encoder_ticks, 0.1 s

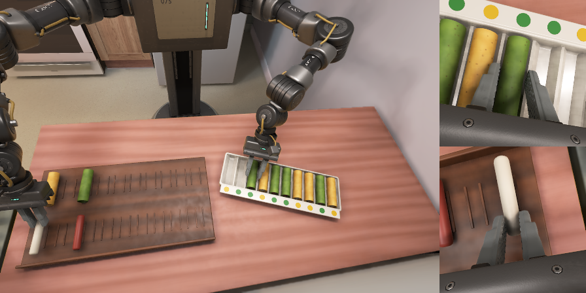R joints 101 45 -113 63 -52 2 -65, 728 -491 45, 50 -3 -87, -6 -100 0, 18. L joints 100 27 -110 91 -48 -14 -51, 688 150 36, 52 -23 -82, -40 -92 0, 32. Torso joints 654. Base. Camera 932 -93 725, -46 19 -87, 21 97 10
3200,2562,762,2763,1453,2070,1306,18,3189,2355,797,3081,1503,1893,1466,32,654,0,0,2048

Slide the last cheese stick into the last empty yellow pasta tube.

3249,2620,778,2892,1402,2024,1351,14,3210,2356,805,3087,1484,1906,1476,32,654,0,0,2048
